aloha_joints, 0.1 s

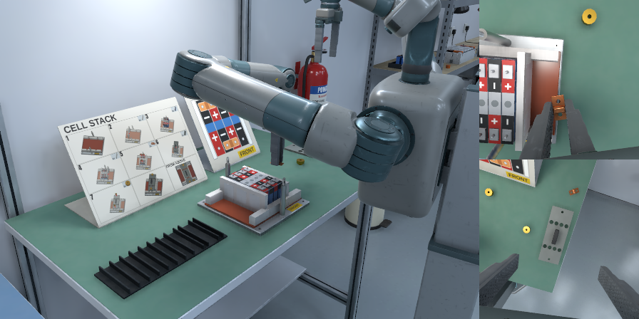R joints 145 66 -111 103 -61 113 -141, 454 -449 1228, 0 0 -100, 0 -100 0, 128. L joints 105 8 -99 116 -80 78 -71, 434 -62 964, 0 -1 -100, 6 -100 1, 20. Torso joints 666. Base. Camera -142 1063 1510, 49 -77 -40, -84 -54 1
[1.832, 0.145, -1.719, 2.022, -1.389, 1.354, -1.239, 0.15, 2.528, 1.146, -1.941, 1.804, -1.072, 1.977, -2.453, 1.00, 0.666, 0.000, 0.000, 0.000]

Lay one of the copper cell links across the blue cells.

[1.890, 0.264, -1.734, 2.031, -1.326, 1.368, -0.863, 0.00, 2.529, 1.147, -1.941, 1.803, -1.073, 1.978, -2.454, 1.00, 0.666, 0.000, 0.000, 0.000]
